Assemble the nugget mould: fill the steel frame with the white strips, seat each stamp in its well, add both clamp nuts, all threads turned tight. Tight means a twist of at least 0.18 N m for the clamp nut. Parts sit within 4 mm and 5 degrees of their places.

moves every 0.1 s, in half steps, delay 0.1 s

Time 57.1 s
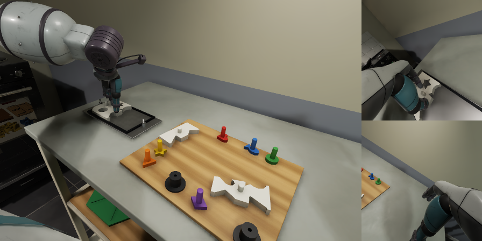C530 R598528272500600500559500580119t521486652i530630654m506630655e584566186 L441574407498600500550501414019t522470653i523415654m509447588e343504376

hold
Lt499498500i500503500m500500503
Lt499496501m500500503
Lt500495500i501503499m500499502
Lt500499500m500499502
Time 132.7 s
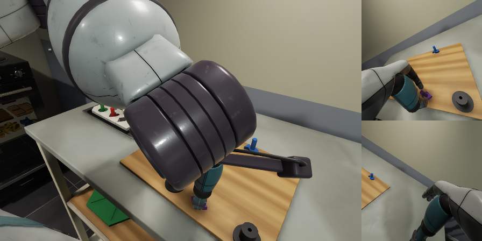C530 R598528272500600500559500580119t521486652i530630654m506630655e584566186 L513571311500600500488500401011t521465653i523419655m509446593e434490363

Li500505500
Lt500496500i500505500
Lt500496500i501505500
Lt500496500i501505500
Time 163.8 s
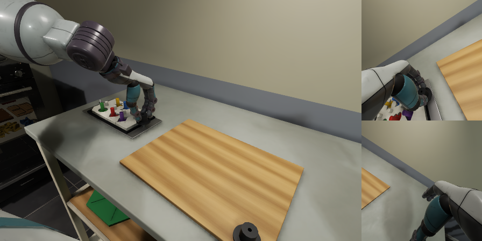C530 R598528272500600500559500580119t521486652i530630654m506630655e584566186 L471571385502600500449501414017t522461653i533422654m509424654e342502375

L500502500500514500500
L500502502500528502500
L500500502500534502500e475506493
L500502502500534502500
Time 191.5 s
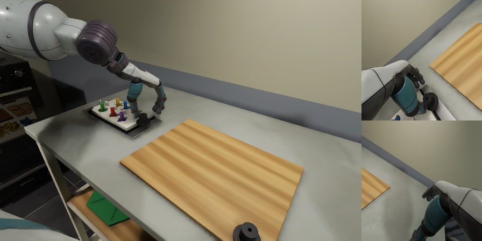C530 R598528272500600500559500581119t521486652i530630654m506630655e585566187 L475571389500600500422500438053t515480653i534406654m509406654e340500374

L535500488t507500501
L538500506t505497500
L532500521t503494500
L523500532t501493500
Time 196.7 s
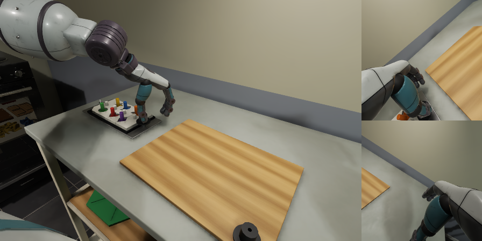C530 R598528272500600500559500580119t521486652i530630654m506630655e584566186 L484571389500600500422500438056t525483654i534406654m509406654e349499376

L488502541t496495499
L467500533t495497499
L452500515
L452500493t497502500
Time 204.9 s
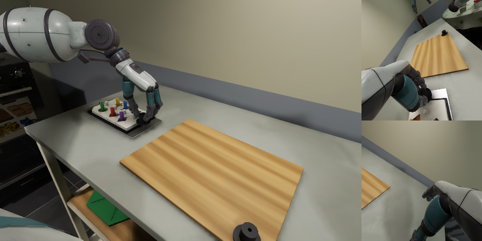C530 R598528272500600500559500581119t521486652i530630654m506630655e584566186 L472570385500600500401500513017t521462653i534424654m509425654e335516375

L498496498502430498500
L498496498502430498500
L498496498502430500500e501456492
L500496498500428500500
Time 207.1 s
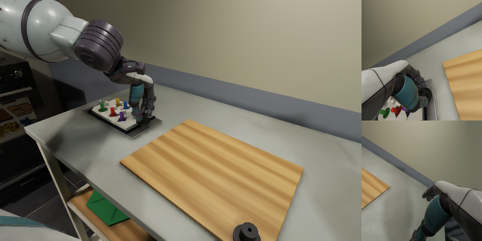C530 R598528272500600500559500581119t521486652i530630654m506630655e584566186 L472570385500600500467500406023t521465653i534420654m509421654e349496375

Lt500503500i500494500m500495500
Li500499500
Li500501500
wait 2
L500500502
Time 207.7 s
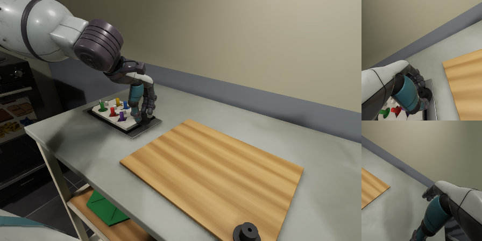C530 R598528272500600500559500580119t521486652i530630654m506630655e584566186 L472570385500600500467500406034t521469653i534415654m509415654e349496375

hold
hold
L500500500500524500500
L500500500500554500500e449516489
L496500502500572500500
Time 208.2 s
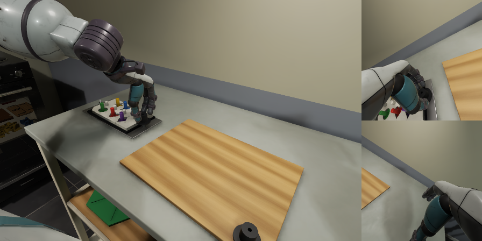C530 R598528272500600500559500580119t521486652i530630654m506630655e584566186 L472570385500600500457500410034t521469653i534415654m509415654e345498375

L496500502498578500500
L498500502498578498500e445528486
L500498502498576498500
L500500502498574498500
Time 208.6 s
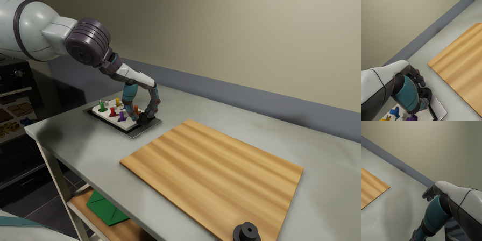C530 R598528272500600500559500581119t521486652i530630654m506630655e584566186 L471570385499600500417500445034t521469653i534415654m509415654e334502372

L500500502498572498500
L500500504498570498500e495554510
L500500504498572500500e510574517
L500502502498574500500
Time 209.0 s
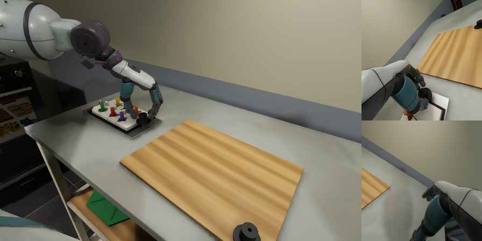C530 R598528272500600500559500581119t521486652i530630654m506630655e584566186 L471570385500600501400500492034t521469653i534415654m509415654e333513374

L500500502498578500500
L500500502498578500500e546540521
L502500500498578502500
L502500500498578502500
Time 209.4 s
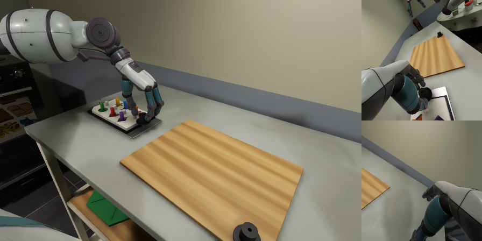C530 R598528272500600500559500580119t521486652i530630654m506630655e584566186 L471570386501600501411500545034t521469653i534415654m509415654e342523378

L502502500498578502500e580526524
L502502500498578502500
L502500500500578502500e585504519
L502498500500566502500
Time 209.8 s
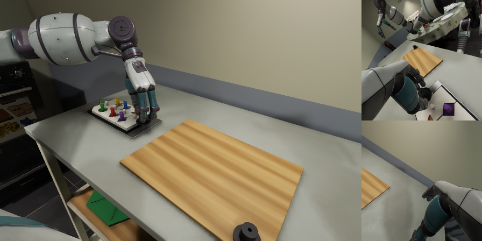C530 R598528272500600500559500580119t521486652i530630654m506630655e584566186 L471570386501600500447501585034t521469653i534415654m509415654e357527382

L502498500500536504500
L500500500500512504500
hold
hold
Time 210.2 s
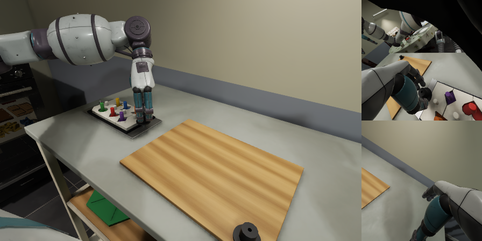C530 R598528272500600500559500581119t521486652i530630654m506630655e584566186 L472570386500600500468501595034t521469653i534415654m509415654e362527383

Lt500498500i500502500m500502500
Lt500496500i500504500m500504500
L500502498m500504500
Lt500497500i500504500m500504500
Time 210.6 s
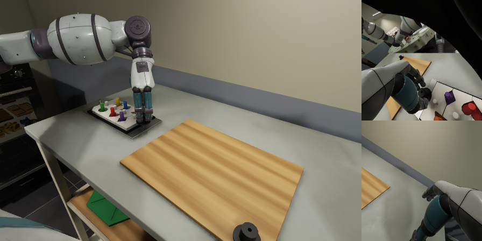C530 R598528272500600500559500580119t521486652i530630654m506630655e584566186 L472570386500600500468500595028t521466653i534418654m509417654e362527383

L500500500t500497500i500504500m500504500
Li500504500m500504500
Lt500497500i500504500m500504500
Lt500497500i500499500m501500500
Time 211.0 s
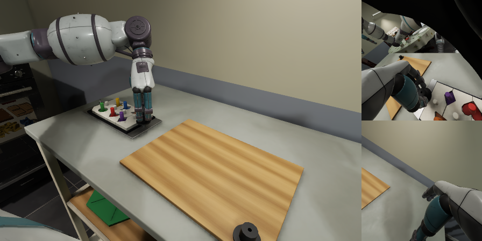C530 R598528272500600500559500580119t521486652i530630654m506630655e584566186 L472570385500600500468500595020t521463653i534422655m509422655e363527383

Lt500501500i499500500m501500500
Lt501494499i499504499m500504499
Lt501486496i499509498m499508497
hold
Lt501486496i499508498m499508497
L500500500t502486496m500508497
L500502500t502485496i499508498
Lm500508497
Lt502484495
L500502498t502482494i498509497m499509496
L500504498
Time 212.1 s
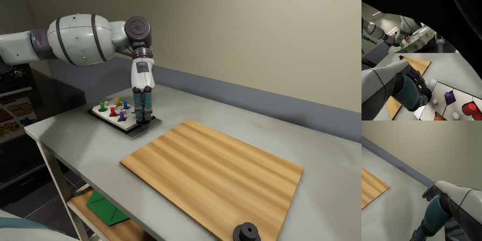C530 R598528272500600500559500581119t521486652i530630654m506630655e584566186 L472570385500600500468500595016t521461653i534425654m509424654e363527383

Lt502480494i498510497m500510496
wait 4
L500500498
L500498498500496500500
L498498498500472500500e468494495
L498498498502446500500
L498498498502432498500e425490484
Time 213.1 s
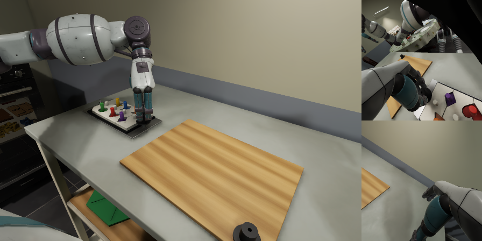C530 R598528272500600500559500581119t521486652i530630654m506630655e584566186 L472570385499600500456500590016t521461653i534425654m509424654e357526382

L498498500500428498500
L498498500500428498500e428484481
L498498500500428498500e432476479
L498498498500428498500
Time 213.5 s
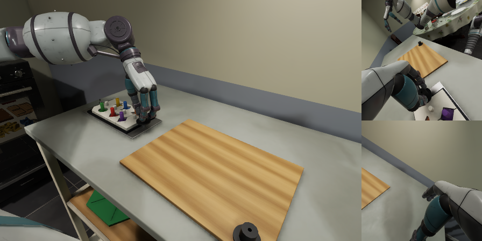C530 R598528272500600500559500580119t521486652i530630654m506630655e584566186 L472570385499600500419499558016t521461653i534425654m509424654e343523378

L498498498500428496500e442460476
L498498498500428496500
L498498498500428498500
L498498498500428498500
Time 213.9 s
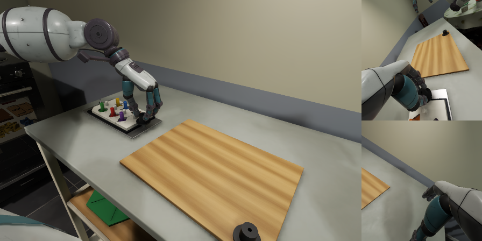C530 R598528272500600500559500580119t521486652i530630654m506630655e584566186 L471570385500600500401500511016t521461653i534425655m509424654e334514374

L500498498502432498500e487454487
L500498498502456498500t504480493m499510496
hold
hold
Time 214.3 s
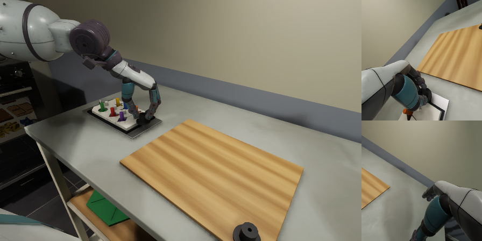C530 R598528272500600500559500580119t521486652i530630654m506630655e584566186 L471570385500600500404500472016t521461653i534425655m509423654e332509372

hold
L500498500
L500496500500496500500
L500496500500472500500
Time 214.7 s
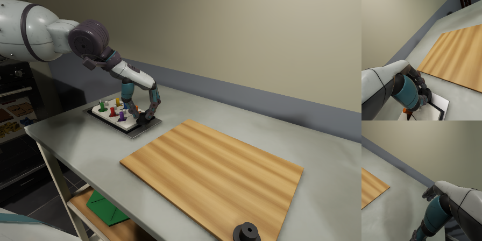C530 R598528272500600500559500580119t521486652i530630654m506630655e584566186 L471570385500600500404500472016t521461652i534425655m509424654e332509372

L500498500500446502500e514468499
L500498500500432502500
L502498498502428500500i497511496
L500498498502426500500e545470511
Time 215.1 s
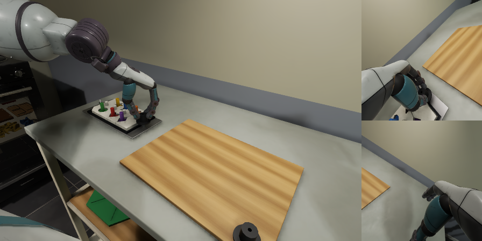C530 R598528272500600500559500580119t521486652i530630654m506630655e584566186 L472570385500600499421499439016t522460652i534424655m509424654e336504373

L500498500502426500500
L502498500502426502500e571468515
L502498500500426502500
L502498500500426502500e583474514
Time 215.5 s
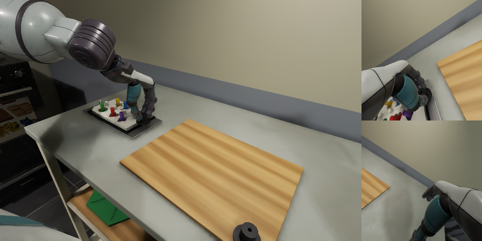C530 R598528272500600500559500580119t521486652i530630654m506630655e584566186 L472570385501600500462500408016t522460652i533424655m509424654e349498376

L500500500502426502500
L500500500502426504500e594476509
L502500498500428504500
L502500500500452504500t501480494
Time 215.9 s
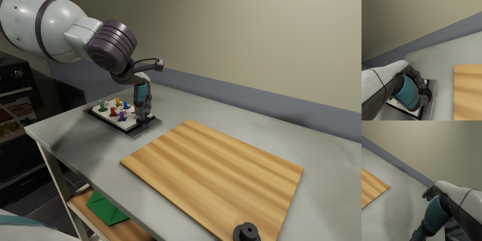C530 R598528272500600500559500580119t521486652i530630654m506630655e584566186 L472570385501600500513500401016t523460652i533424655m509424654e365495378

hold
L498500500500496502500
hold
hold
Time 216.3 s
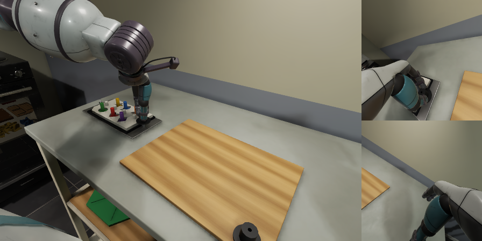C530 R598528272500600500559500581119t521486652i530630654m506630655e584566186 L472570385501600500528500404016t522461653i533424655m509424654e368495378

L500500500500534502500e468496495
L498500502500566502500
L494498499500584500500e405514488
L494500499500584498500
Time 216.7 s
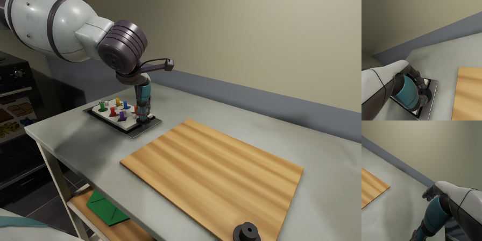C530 R598528272500600500559500581119t521486652i530630654m506630655e584566186 L472570385499600500491500400016t522461653i533424655m509424654e358496377

L498500502500584498500e403526484
L498500502498584498500t500481494
L498500502498586498500e413530481
L496500502498584498500
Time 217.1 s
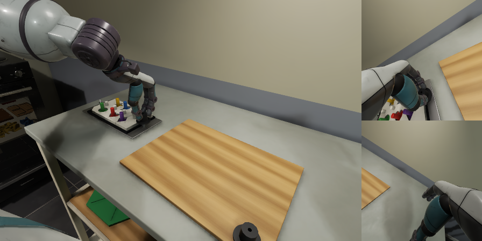C530 R598528272500600500559500581119t521486652i530630654m506630655e584566186 L472570385498600500443499418016t522461653i533424655m509424654e341501374

L496500502498580498500e445520484
L498500502496576498500e463514488
L498498504496572498500
L498500504498570498500
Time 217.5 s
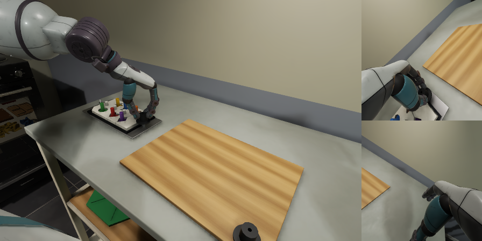C530 R598528272500600500559500580119t521486652i530630654m506630655e584566186 L472569385499600501408499461016t522460653i533424654m509424654e333504372

L498500504498572498500e501544508
L498502502498572500500
L500500502498568500500
L500502502498544500500
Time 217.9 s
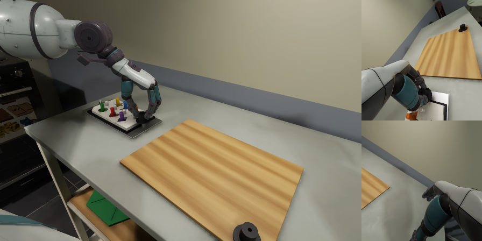C530 R598528272500600500559500580119t521486652i530630654m506630655e584566186 L471569385500600501401500510016t522460653i533424654m509424654e335513374

L500500502498518500500
hold
hold
L500502500e502496500
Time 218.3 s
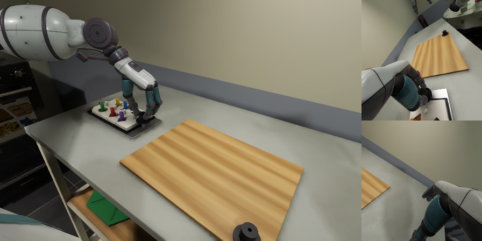C530 R598528272500600500559500580119t521486652i530630654m506630655e584566186 L471569385500600500403500524016t522460653i533424654m509424654e336516375

L500506500e502496500
L500506500e502496500
L500506500
hold
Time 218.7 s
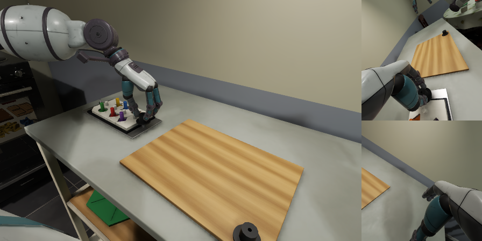C530 R598528272500600500559500581119t521486652i530630654m506630655e584566186 L471570385500600500403500524016t522461653i533424654m509424654e336515375

L500506500
hold
hold
Lt499481494m500509497
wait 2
L500506502500526502500
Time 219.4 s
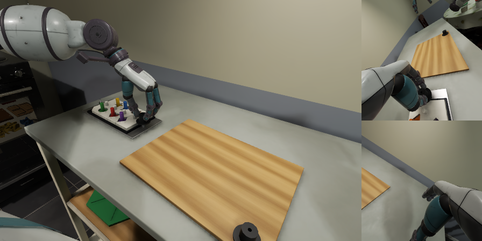C530 R598528272500600500559500581119t521486652i530630654m506630655e584566186 L471570385500600500403500524016t521461653i533424654m509424654e336515375

L500506502500550502500
L500508502498564502500e550534521
L502506502498560500500e552528519
L502506502498540500500
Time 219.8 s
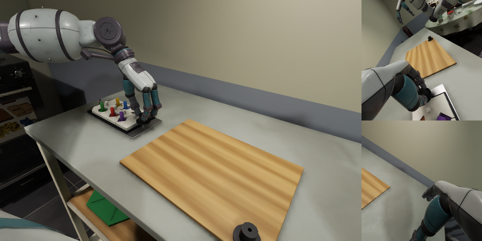C530 R598528272500600500559500581119t521486652i530630654m506630655e584566186 L471570385501600500421501562016t521461653i533424654m509424654e344521379

hold
L500506500
hold
Lt500485495i499508497m500507497
Lt500495499i500503499m500502499
